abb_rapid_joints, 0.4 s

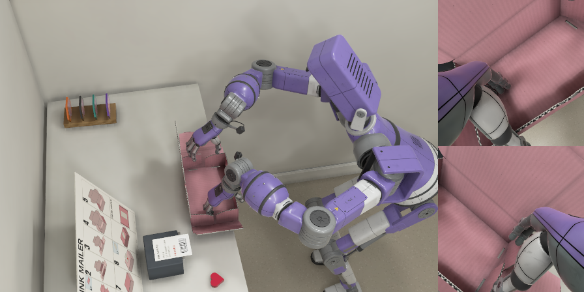R joints 117 36 -68 99 58 -84 48, 610 -94 83, -1 0 -100, 98 18 0, 70, tips 15 4 124, 21 90 125, 5 88 126, -12 91 121. L joints 131 36 -92 93 83 -79 57, 567 95 37, -34 -5 -94, -94 5 34, 94, tips 15 6 124, 21 -103 125, 4 -103 125, -13 -104 121. Torso joints 291. Base. Camera 770 1111 1559, -11 -64 -76, -99 16 1
T_ROB_R: MoveAbsJ [117.0,36.1,-68.2,99.3,58.4,-83.6,48.3], vmax, fine, tool0;
T_ROB_R: g_MoveTo 70.2;
T_ROB_R: Set_thumb [15.0,3.6,124.5];
T_ROB_R: Set_index [21.0,89.7,125.3];
T_ROB_R: Set_middle [4.6,87.9,125.8];
T_ROB_R: Set_ring [-12.3,91.1,121.4];
T_ROB_L: MoveAbsJ [130.8,35.9,-91.9,93.0,82.9,-78.6,56.8], vmax, fine, tool0;
T_ROB_L: g_MoveTo 94.4;
T_ROB_L: Set_thumb [15.3,6.3,123.5];
T_ROB_L: Set_index [20.8,-103.1,124.9];
T_ROB_L: Set_middle [3.8,-103.1,125.0];
T_ROB_L: Set_ring [-12.5,-103.8,121.4];
Set_torso [291.1];
Set_base [0.0,0.0,0.0];

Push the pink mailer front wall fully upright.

T_ROB_R: MoveAbsJ [115.8,36.4,-68.2,99.2,59.2,-81.4,44.8], vmax, fine, tool0;
T_ROB_R: g_MoveTo 71.6;
T_ROB_R: Set_thumb [17.4,3.2,124.1];
T_ROB_R: Set_index [21.0,89.9,125.3];
T_ROB_R: Set_middle [4.5,90.5,125.1];
T_ROB_R: Set_ring [-12.4,90.9,121.4];
T_ROB_L: MoveAbsJ [129.9,35.5,-92.1,91.7,84.1,-78.8,55.8], vmax, fine, tool0;
T_ROB_L: g_MoveTo 94.7;
T_ROB_L: Set_thumb [15.4,4.9,124.5];
T_ROB_L: Set_middle [4.1,-106.2,126.3];
T_ROB_L: Set_ring [-12.5,-104.0,121.3];
Set_base [0.1,-0.1,0.0];
